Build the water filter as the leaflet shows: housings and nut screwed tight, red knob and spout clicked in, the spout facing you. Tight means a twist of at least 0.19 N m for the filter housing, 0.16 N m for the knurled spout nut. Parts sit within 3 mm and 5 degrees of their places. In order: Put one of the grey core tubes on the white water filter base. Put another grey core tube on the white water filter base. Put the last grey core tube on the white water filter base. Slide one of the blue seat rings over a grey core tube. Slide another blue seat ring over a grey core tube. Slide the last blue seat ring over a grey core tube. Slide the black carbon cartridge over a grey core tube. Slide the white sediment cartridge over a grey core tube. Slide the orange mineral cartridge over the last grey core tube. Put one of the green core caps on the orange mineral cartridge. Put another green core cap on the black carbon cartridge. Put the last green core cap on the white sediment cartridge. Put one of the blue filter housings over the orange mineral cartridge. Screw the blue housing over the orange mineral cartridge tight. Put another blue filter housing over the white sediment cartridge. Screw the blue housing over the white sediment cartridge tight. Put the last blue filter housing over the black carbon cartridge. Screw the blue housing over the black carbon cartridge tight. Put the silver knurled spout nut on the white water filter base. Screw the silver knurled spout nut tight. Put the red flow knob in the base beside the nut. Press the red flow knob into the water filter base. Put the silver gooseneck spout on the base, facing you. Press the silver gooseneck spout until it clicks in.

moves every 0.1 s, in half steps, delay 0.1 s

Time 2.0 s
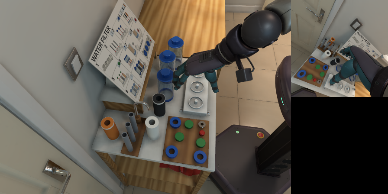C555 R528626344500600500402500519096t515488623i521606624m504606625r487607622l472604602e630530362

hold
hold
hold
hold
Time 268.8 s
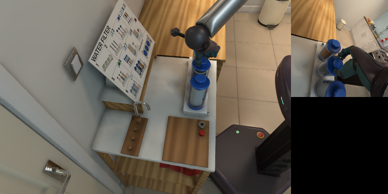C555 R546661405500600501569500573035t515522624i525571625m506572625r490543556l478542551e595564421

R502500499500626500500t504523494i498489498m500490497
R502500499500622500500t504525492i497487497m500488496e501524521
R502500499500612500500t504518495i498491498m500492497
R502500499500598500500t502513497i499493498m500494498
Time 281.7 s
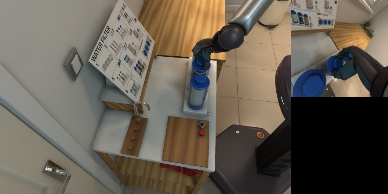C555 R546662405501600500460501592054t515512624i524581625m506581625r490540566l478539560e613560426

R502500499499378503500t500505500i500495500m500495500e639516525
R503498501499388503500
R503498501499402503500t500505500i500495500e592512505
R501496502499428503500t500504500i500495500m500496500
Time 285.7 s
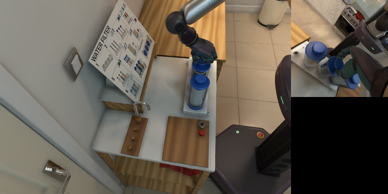C555 R546662406501600501600499497033t508523624i526569625m507572625r490543556l478542551e593572426

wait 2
Rt513531490i496485496m498485495
R501498497500500500500t503508499i499496499m500496499
R501498497500498500500t500498500i500501500m500501500
R501500497498496501500t500497500i500503500m501503500
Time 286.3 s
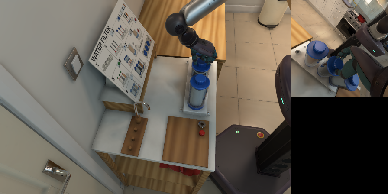C555 R546662406502600501600498501035t509522624i526570626m507573625r490543556l478542551e592572425

R502500499498486501500t501492500i500506500m500506500r500500501l500500501
R502500499498474501500t504487499i499513499m500514499r500498504l500498504
R502498499500450500500t504491500i498511499m499510500r500499504l501497504
R502498499500426500500t504497500i498505500m499502500r500498506l500499504
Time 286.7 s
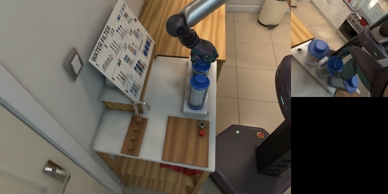C555 R546662406501600500599499511055t512512624i526580625m507583625r490542558l478541553e592571425

R502498499500398500500r500499505l500500502
R502498499500378500500i499498500r500500504l500500502
R502498499500366500500t501502500r500500502
R502498499500364500500r500500502l500500502e546464498
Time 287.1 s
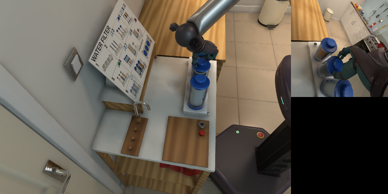C555 R546662406501600501576499565056t514511624i524582625m506582625r490541564l478540556e592568423

R502498499499362498500l500500502
R504500499499364498500
R504498499499362498500l501499502e601470519
R504498499498366501500r500500501l501500501
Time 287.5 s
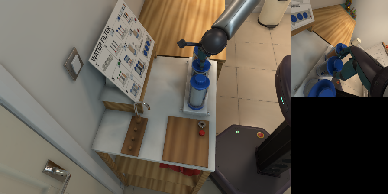C555 R546662406501600501505499600054t515512624i524581625m506582625r490540565l478540558e601562423

R504498499498384501500l501500501
R502498499500410500500e595496521
R502498499500446500500
hold
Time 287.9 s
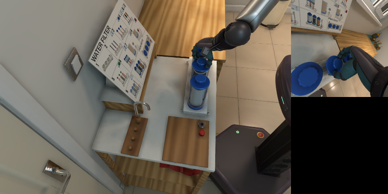C555 R546662405502600501443500582054t515512624i524581625m506582625r490540566l479539559e620559426

hold
hold
hold
R502484499
R502470499
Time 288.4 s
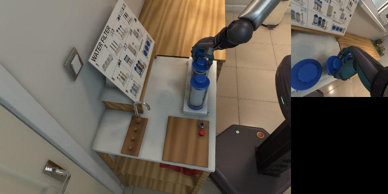C555 R546662405501600501438500578054t515512624i524581625m506582625r490541566l479539559e624559427

R502458499
R502458499
R502470499
hold
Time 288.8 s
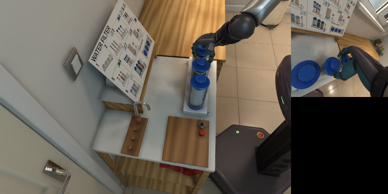C555 R546656406501600501438500578054t515512624i524581625m506582625r490540566l479539559e627556424

hold
hold
hold
Rt500497501i499504501m500495498
Rt500490502i497512502m499482489
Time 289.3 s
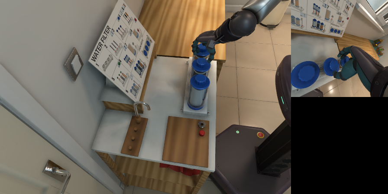C555 R546654406501600501438500578054t515512624i524581625m506582625r490540566l479539559e629555424

Rt500482500i494519500m499468472
Rt500480498i494519497m500468460
Rt500485498i494512497m502481462
Ri497506498
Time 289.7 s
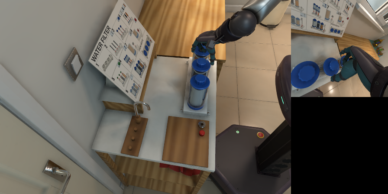C555 R546654406501600501438500578066t515493624i517602625m506546591r490540566l479539559e629555424

hold
Rm500500497
R501496497
R501482489
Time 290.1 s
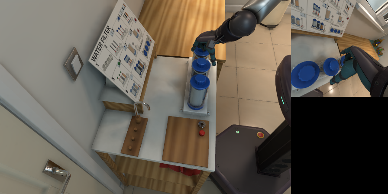C555 R546654406501600501438500578071t515488623i515604624m506544575r490541566l479539559e629555424

R502468480t500502501i500499501
R501468472499498503500
R503480465t500505501i500496501
R502496455497500503500t500511502i500493502m500500499r500500499
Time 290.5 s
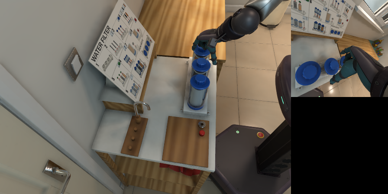C555 R546650402501600501438500578069t515490624i515603625m506544575r490541566l479539559e630553421

R501502447497500505500t500506501i499495501r499500500e473498496
R499504441496500506500t500506502i500491502r500500499
R501504441t500515503i500482502m500500497r500500497l500500498
R501504439495500504500t500499499i500498499m500499500r500499500l500499500
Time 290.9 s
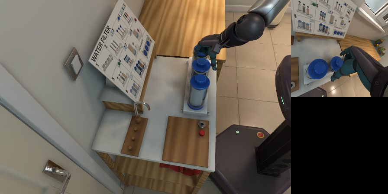C555 R546650393498600499438500578056t515498626i515594627m506544574r490540566l479539559e626552420

R503504438497500503500t500501498r500500501l500500501
R503504438496500506500i500507498m500500502
R503504440494500508500t500502498i500499499
R503504440489500512500i500496500
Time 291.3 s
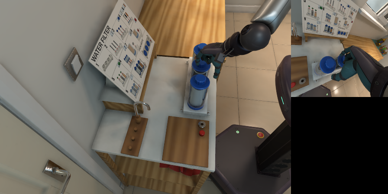C555 R546651383495600497438500578051t515502625i515593626m506543574r490540566l479539560e620551418

R504504442485500518500t500508500i500492500m500500499r500500499l500500499
R504504442482498521500t501524499i501476499m500500497r500500497l500500497
R504504444480498523500t500506500i500495500m499500500r499500500l500499500e484510508
R504506444480498523500t500506500i500496500m500500501l501500500e477514508
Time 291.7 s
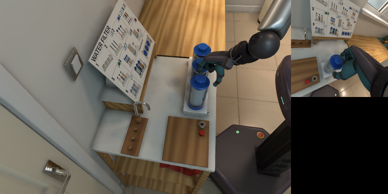C555 R546652372485598488437500578029t515516624i515576625m506544573r490540565l479539558e616550416

R504508444480500523500t500495500i500506500m500500502r500500502l500500501e468514506
R503514446480500523500i500501500e456518502
R504522450482500523500t500499500i500499500e442522502
R503540453484500520500t500505500i500494500m500500499r500500499e413538499
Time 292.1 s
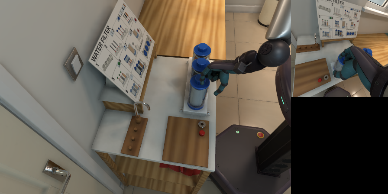C555 R546653363472593478437500578033t515514624i515580625m506544574r490540566l478539559e611553417

R503560457487500517500t500501500i500499500m500499500r500500499e386558498
R502590468491500511500t500501500m500500501r499500500e358588497
R502616480i500502500m500500501r500500501e347616496
R503634491e353638494
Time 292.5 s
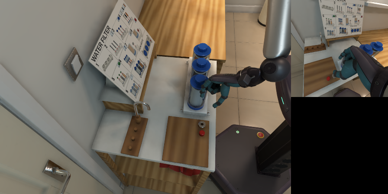C555 R546665356464588471437500578030t515516624i515578626m506543575r490540566l478539559e593561417

R503638497e375646491
R504632499e401644487
R504622501e425632485
R504600501e448606490
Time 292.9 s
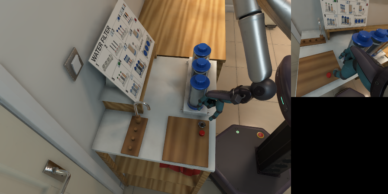C555 R546688355463588470437500578030t515516624i515578626m506543575r490540566l478539559e571585416

R503576501
R502544499
R501522502500500500500
hold
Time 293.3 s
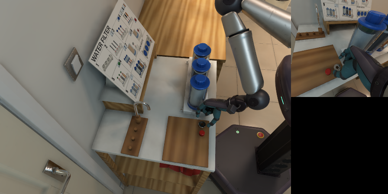C555 R546700355463588470437500578030t515516624i515578626m506543575r490540566l478539559e563601414

R503500501
hold
R502498499
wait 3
R503518501t500503500i500497500m500500499r500500499
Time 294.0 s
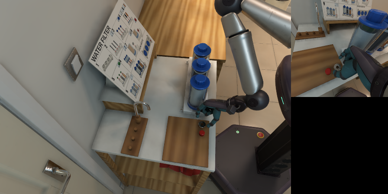C555 R546701355463588470437500578030t515516624i515578626m506543575r490540566l478539559e563602414

R504538501t500508499i500492499m500500497r500500498l501500499
R504552501t500503500i500497500m500500499r500500499l501500500
R504550501t500508499i500492499m500500498r500500498l500500499
R503534501500502500500t500502500i500496500m500500502r500500501l500500501
